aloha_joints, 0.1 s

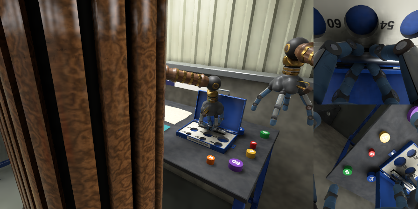R joints 43 50 -79 91 50 -99 -50, 703 -209 239, 0 0 -100, 0 100 0, 195, tips 0 -110 179, 109 0 179, 0 109 179, -109 0 179. L joints 30 43 -84 68 36 -70 3, 741 122 43, 17 1 -99, -76 64 -13, 24, tips 0 23 177, 21 3 177, -3 -21 177, -21 -5 177. Torso joints 589. Base. Camera -249 -341 579, 69 63 -36, 68 -73 1
[0.518, 0.750, -1.470, 1.184, 0.637, -1.230, 0.056, 0.12, 0.000, 0.023, 0.177, 0.021, 0.003, 0.177, -0.003, -0.021, 0.177, -0.021, -0.005, 0.177, 0.757, 0.881, -1.382, 1.586, 0.872, -1.723, -0.865, 1.00, 0.000, -0.110, 0.179, 0.109, 0.000, 0.179, 0.000, 0.109, 0.179, -0.109, 0.000, 0.179, 0.589, 0.000, 0.000, 0.000]

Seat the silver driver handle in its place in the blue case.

[0.514, 0.748, -1.466, 1.177, 0.635, -1.228, 0.062, 0.05, -0.002, -0.001, 0.161, -0.010, -0.017, 0.154, 0.017, 0.008, 0.157, 0.007, 0.018, 0.157, 0.757, 0.881, -1.382, 1.587, 0.872, -1.723, -0.865, 1.00, 0.000, -0.110, 0.179, 0.109, 0.000, 0.179, 0.000, 0.109, 0.179, -0.109, 0.000, 0.179, 0.589, 0.000, 0.000, 0.000]
